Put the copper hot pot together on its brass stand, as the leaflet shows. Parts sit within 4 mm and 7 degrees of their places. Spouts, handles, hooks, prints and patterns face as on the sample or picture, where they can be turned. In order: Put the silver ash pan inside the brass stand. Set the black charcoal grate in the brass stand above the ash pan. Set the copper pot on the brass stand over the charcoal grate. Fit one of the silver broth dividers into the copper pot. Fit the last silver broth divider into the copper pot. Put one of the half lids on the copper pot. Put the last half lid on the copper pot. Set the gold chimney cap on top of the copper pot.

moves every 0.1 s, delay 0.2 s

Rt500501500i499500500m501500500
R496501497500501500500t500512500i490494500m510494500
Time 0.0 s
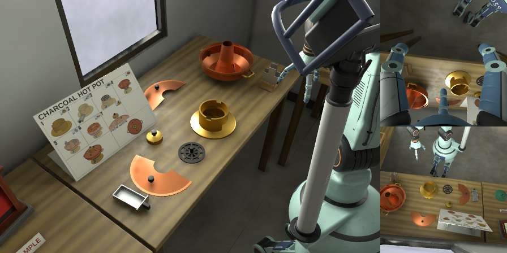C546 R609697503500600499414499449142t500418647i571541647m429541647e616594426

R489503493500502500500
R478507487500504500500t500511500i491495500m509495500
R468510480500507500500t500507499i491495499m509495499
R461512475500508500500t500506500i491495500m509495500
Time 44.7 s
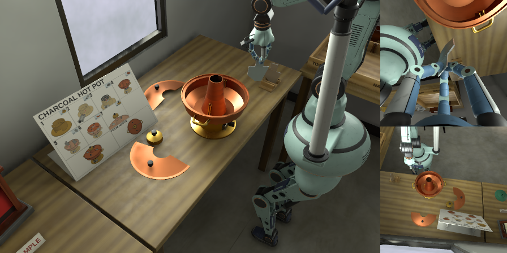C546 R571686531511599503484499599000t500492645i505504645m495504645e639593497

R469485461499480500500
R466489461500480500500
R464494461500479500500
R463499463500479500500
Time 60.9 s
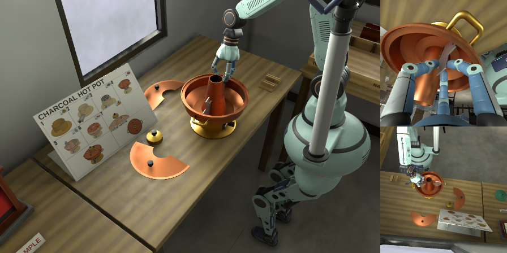C546 R538712534487595472592501460020t500480646i515509646m485509646e605598515

hold
hold
R500492500t500494499i505503500m495503500
R499482499500499500500
R492471499501497501500t500495500
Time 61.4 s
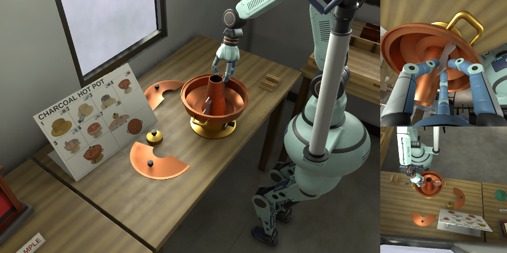C546 R538711534487595472592501460022t500481647i516510646m484510646e605598515

R483466500502494501500
R470466499504489501500m499500500
R459472498505485502500
R456478491505484503500
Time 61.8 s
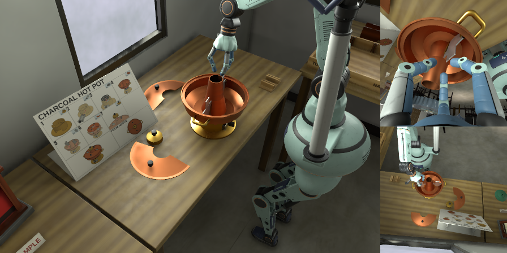C546 R530697534488596474595504469032t500476647i521512646m480512647e606597513

R457483483505483503500
R460490473505483503500
R463496466505483503500
R465502462505483502500
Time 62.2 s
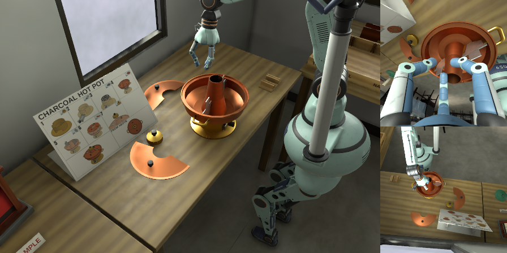C546 R512690527490597479599509495032t500476647i521512646m479512647e596601513

R466507460505482502500
R469513460504483502500
R472518461504484502500
R475525461504484502500
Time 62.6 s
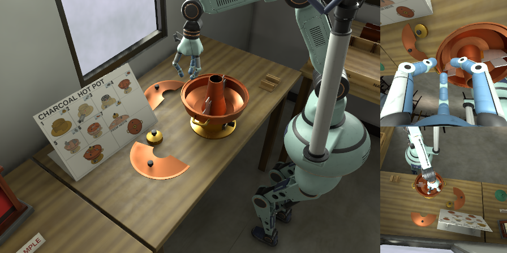C546 R497693510493599484597510522032t500476647i521512646m479512647e585606509

R477529461504484502500
R478532461504484501500
R479532462503485501500
R478532462503485501500
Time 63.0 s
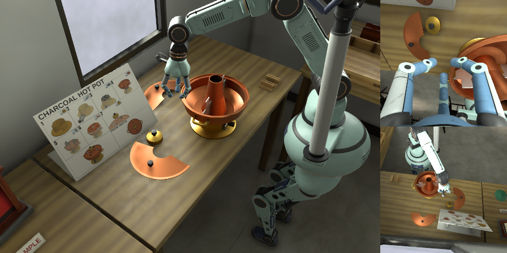C546 R487705493495599489589509545032t500476647i521512646m479512647e572614503

R478532462503485500500
R479532462503484500500
R479532462504484501500
R479532462503485500500
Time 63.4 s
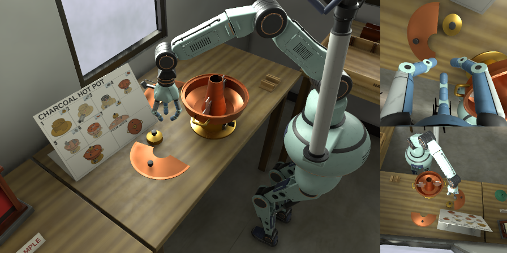C546 R478719477498600493576506565032t500476647i521512646m479512647e560626494

R479532462503485500500
R480531463503485500500
R481529466503486500500
R486522475502490500500
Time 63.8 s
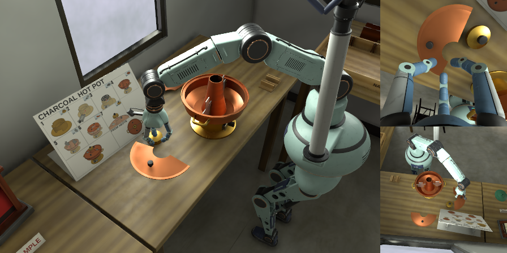C546 R469733461500600498558502581032t500476647i521512646m479512647e549644483

R491514483501493500500
R495506492
hold
hold
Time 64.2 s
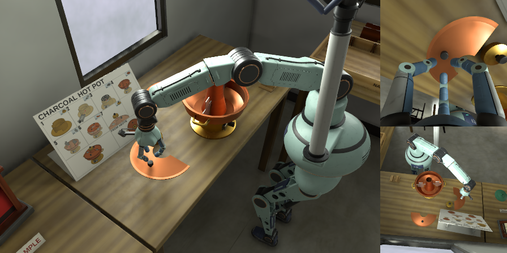C546 R464740453500600500549500587032t500476647i521512646m479512647e545657477

hold
R499508502
R499516503
R499521503
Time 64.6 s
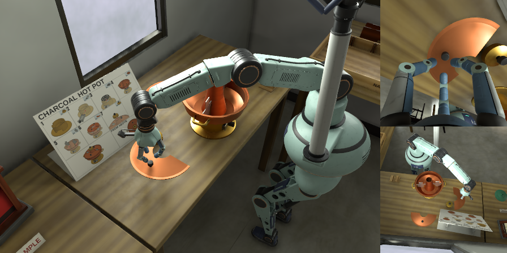C546 R464741453500600500549500587032t500476647i521512646m479512647e545657477

R499522502
R499521501
R500516500
R500510500
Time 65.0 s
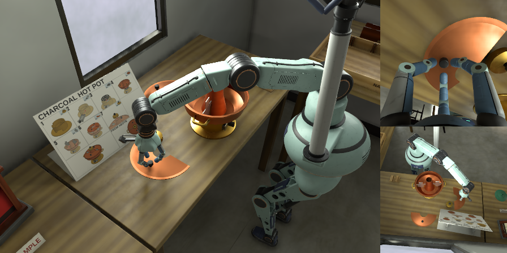C546 R464750454500600500549500587032t500476647i521512646m479512647e544662477

hold
hold
hold
Rt500505500i497498500m504498500
hold
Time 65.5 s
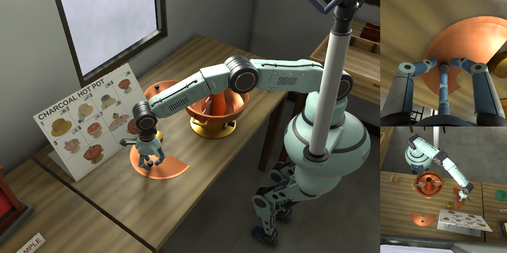C546 R464753454500600500549500587032t500476647i521512646m479512647e543663477

Rt500506500i497498500m504498500
Rt500505500i496498500m504497500
Rt500505500i496498500m504497500
Rt500503500i496498500m504497500
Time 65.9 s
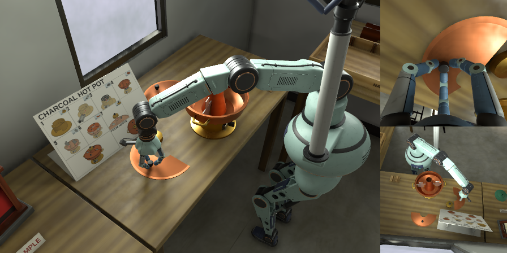C546 R464753454500600500549500587023t500482647i518510646m483510647e543663477

Rt500500499i496498500m500500499
Rt500513493i486491492m516491491
Rt500526485i472483479m530483478
Rt500528483i470482475m533481474
R500495500t500524486i473484480m529483479
